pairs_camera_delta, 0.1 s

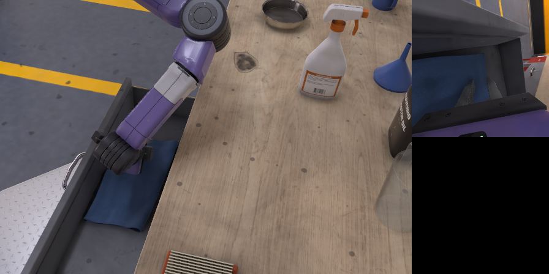R -162 31 1240, 11 -2 99, 19 -98 -4, 32. Camera 972, 6 -68 -73

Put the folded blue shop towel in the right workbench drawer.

position x=+1 y=-6 z=-7 rotation rx=+0.1 ry=+0.0 rz=+0.0 grip=+1
